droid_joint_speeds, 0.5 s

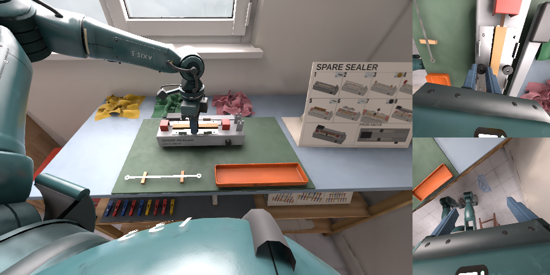R joints 143 70 -107 109 -61 115 -137, 337 -341 305, 0 1 -100, 0 -100 -1, 110. L joints 120 37 -126 102 -70 70 154, 464 183 96, 1 0 -100, 99 17 1, 21. Torso joints 245. Base. Head 18 45. Camera 107 25 435, 67 22 -71, 31 -95 0

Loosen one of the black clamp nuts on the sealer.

[0.00, 0.00, 0.00, 0.00, 0.00, 0.00, 0.00, 0.00, -0.01, 0.00, 0.01, -0.02, 0.01, 0.01, -0.04, 0.67, 0.000, 0.000, 0.000, 0.000, 0.00, 0.00]
